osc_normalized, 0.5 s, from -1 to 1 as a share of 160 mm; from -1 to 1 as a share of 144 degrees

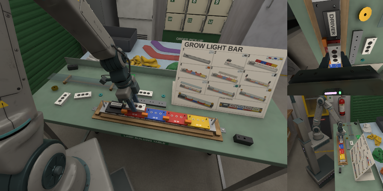R 222 -318 65, -19 -23 -95, 77 -64 0, 35. Base. Camera -132 -162 509, 62 -35 -71, -48 -88 1

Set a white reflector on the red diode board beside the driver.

[0.001, -0.002, -0.066, 0.000, 0.000, 0.000, 0.55, 0.000, 0.000, 0.000]
